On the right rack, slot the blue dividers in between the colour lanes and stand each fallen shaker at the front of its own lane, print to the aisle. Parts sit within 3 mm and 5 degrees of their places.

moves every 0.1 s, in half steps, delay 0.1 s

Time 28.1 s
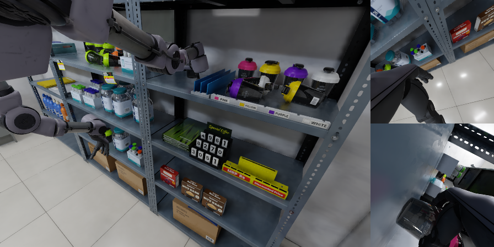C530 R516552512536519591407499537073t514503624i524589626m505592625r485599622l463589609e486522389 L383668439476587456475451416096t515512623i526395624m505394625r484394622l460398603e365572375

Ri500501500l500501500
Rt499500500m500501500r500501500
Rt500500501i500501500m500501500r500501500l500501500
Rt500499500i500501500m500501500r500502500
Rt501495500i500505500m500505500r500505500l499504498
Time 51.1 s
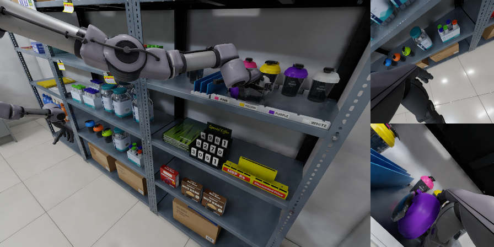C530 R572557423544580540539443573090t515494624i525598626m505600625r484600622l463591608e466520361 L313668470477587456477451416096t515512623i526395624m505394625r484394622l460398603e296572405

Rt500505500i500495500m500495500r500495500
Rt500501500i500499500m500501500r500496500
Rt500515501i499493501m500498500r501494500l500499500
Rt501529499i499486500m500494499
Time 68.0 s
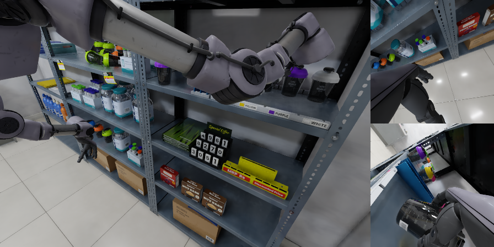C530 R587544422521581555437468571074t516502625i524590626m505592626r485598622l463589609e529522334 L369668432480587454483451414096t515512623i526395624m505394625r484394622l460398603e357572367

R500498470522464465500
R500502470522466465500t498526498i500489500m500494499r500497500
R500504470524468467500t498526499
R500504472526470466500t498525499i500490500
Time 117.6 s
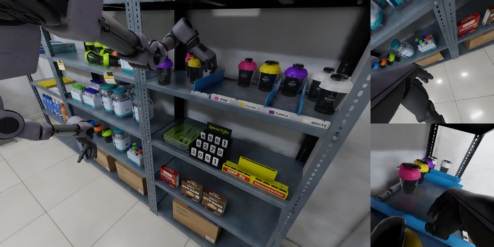C530 R535548466520594528582500443014t515532624i522561625m505561625r489540566l473537559e470521395 L369668432480587454483451414096t515512623i526395624m505394625r484394622l460398603e357572367

hold
R504508502
R506518506502500500500
R508530508
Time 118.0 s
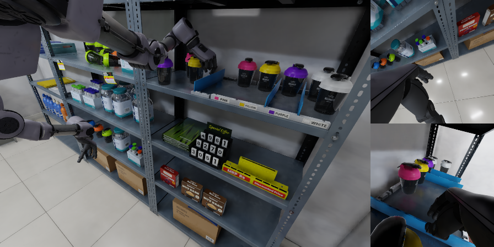C530 R535548467520594528582500443014t515532624i522561625m505561625r489540566l473537559e471521395 L369668432480587454483451414096t515512623i526395624m505394625r484394622l460398603e357572367

R508540508
R506534506
R504522506
R502512502
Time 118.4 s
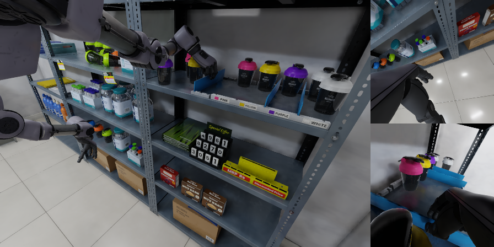C530 R537555468520594529582500443014t515532624i522561625m505561625r489540566l473537559e472520395 L369668432480587454483451414096t515512623i526395624m505394625r484394622l460398603e357572367

hold
R500500500
hold
hold
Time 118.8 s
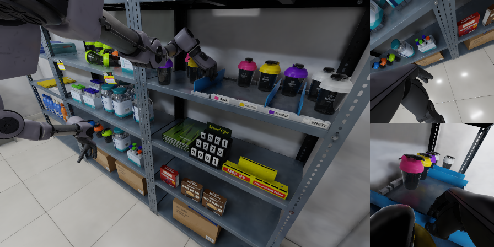C530 R537557469520594529582500443014t515532624i522561625m505561625r489540566l473537559e472520395 L369668432480587454483451414096t515512623i526395624m505394625r484394622l460398603e357572367

Ri500499500m500499500
Rt500504500i500496500m500496500
Ri500496500
Ri500495500m500496500
Rt500503500i500495500m500495500
Rt500503500i500495500
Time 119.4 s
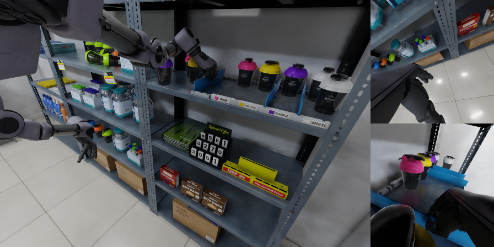C530 R537557469520594529582500443006t515536624i521557625m505557625r489540566l473537559e472520396 L369668432480587454483451414096t515512623i526395624m505394625r484394622l460398603e357572367

Rt500503500i500495500m500495500
Rt501500500i500499500m500499500
Rt502513495i500494497m500495497r500500499l500500499
Rt503526488i499488494m500490493r500500497l500500497
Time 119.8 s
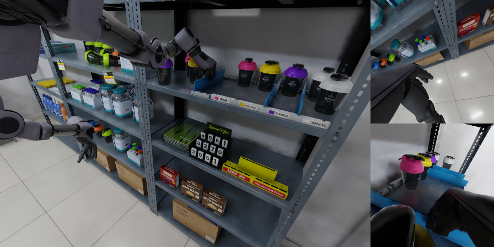C530 R537557469520594529582500443002t515536625i521553626m505553626r489540566l473537559e472520396 L369668432480587454483451414096t515512623i526395624m505394625r484394622l460398603e357572367

Rt504533483i499483492m500486491
R500496500t504531484r500500497
R500490500502500500500i499483492m500486492r500500497l500500498
R500480500504500498500l500500498
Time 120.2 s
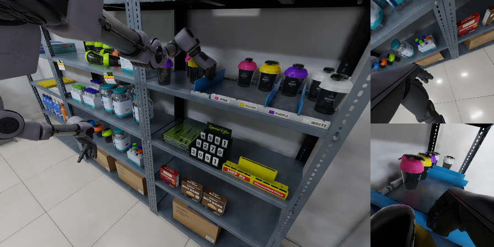C530 R537557469520594529582500443000t515540623i521553625m505553624r489540563l473537557e472520396 L369668432480587454483451414096t515512623i526395624m505394625r484394622l460398603e357572367

R500472500504500498500r500500497l500500498
R500464498502500498500r500501497l500501498
R502460496
R507470484498498500500r500501498l500501498
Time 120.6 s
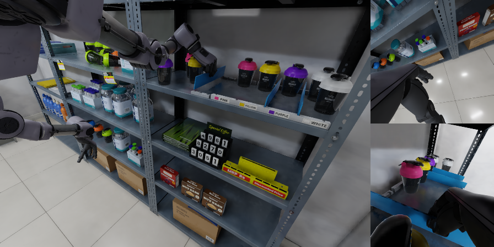C530 R537551468521593531582500443000t515540623i521553625m505553624r488541559l473538554e471521395 L369668432480587454483451414096t515512623i526395624m505394625r484394622l460398603e357572367

R512478465492494502500
R519482441488490505500i499482491r500501498l500501498
R523482422488488505500
R526488404486486503500
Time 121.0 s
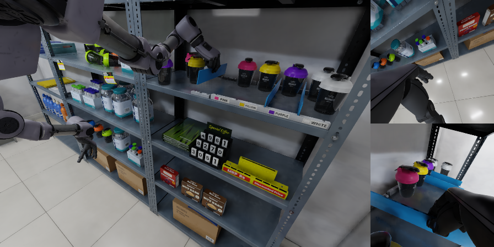C530 R539545461518594528585499447000t515540623i521553625m505553624r488542557l473539552e473526392 L369668433480587454483451414096t515512623i526395624m505394625r484394622l460398603e357572367

R528494392486484501500
R531498386490484499500
R535502386494488494500
R542506393496498492500
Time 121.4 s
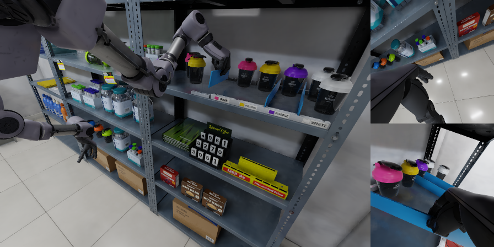C530 R545543438515597521591496458000t514540623i521553625m505553624r488542556l472539551e477541380 L369668432480587454483451414096t515512623i526395624m505394625r484394622l460398603e357572367

R547512409499508490500
R550516433509518489500
R545520455516526491500
R533516476514522493500
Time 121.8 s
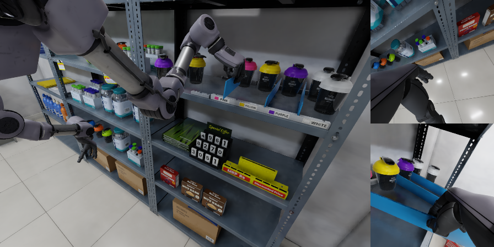C530 R556546418522595522588490453000t514540623i521553625m505553624r488542556l472539551e485551365 L369668432480587454483451414096t515512623i526395624m505394625r484394622l460398603e357572367

R517510491510512495500
R506506498506506498500
hold
hold
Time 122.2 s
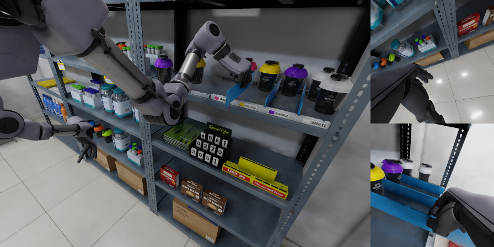C530 R561548414529592527582491443000t514540623i521553625m505553624r488542556l472539551e488553360 L369668432480587454483451414096t515512623i526395624m505394625r484394622l460398603e357572367

hold
R504500506
R509502516
R518502527
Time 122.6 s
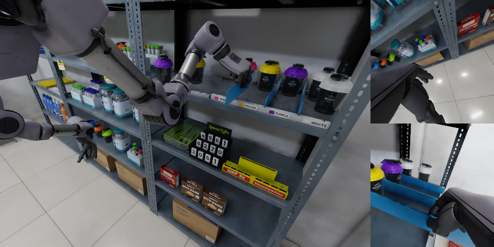C530 R561549415529592527582491443000t514540623i521553625m505553624r488542556l472539551e488553361 L369668432480587454483451414096t515512623i526395624m505394625r484394622l460398603e357572367

R524502537
R533502548
R537502556
R540500560
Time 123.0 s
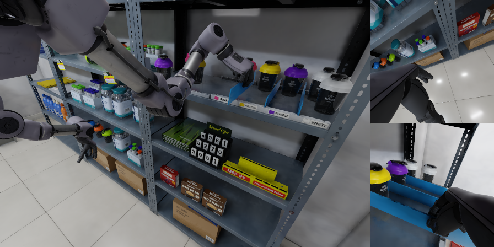C530 R566549423528592527582491443000t514540623i521553625m505553624r488542556l472539551e490547367 L369668432480587454483451414096t515512623i526395624m505394625r484394622l460398603e357572367

R537500556
R535500550
R528500538502500500500
R520500527t505529485r500501500l500501499
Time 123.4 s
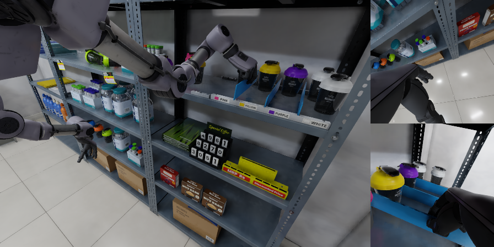C530 R574550435528592526582491443000t514540623i521553625m505553624r488542556l472539551e493536376 L369668433480587454483451414096t515512623i526395624m505394625r484394622l460398603e357572367

R511498515
R504498508
R502500504
hold
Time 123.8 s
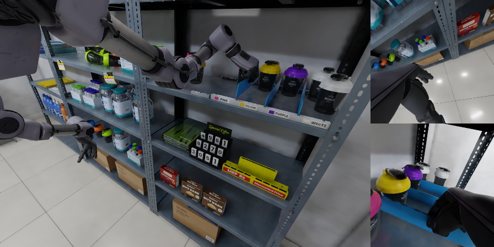C530 R577550439528592527582492443000t515540623i521553625m505553624r488543556l472540550e494531379 L369668432480587454483451414096t515512623i526395624m505394625r484394622l460398603e357572367

hold
hold
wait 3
R502502500500502502500
R502502500498502502500
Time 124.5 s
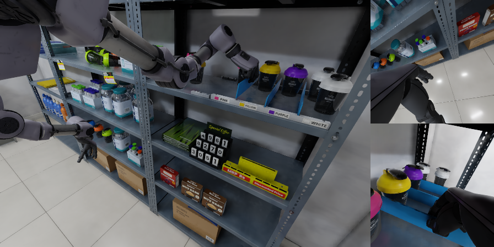C530 R577550439528592527582492443000t515540623i521553625m505553624r488543556l472540550e494531379 L369668432480587454483451414096t515512623i526395624m505394625r484394622l460398603e357572367

R502500502
R500504502498500502500
R500506502496500502500
R502506504496500502500
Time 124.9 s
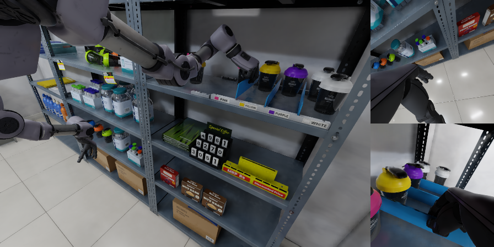C530 R578551440527593525581492442000t515540623i521553625m505553624r488543556l472540550e494530380 L369668432480587454483451414096t515512623i526395624m505394625r484394622l460398603e357572367

R502506504496500504500
R504506506494500504500
R504508506
R502508504498500502500
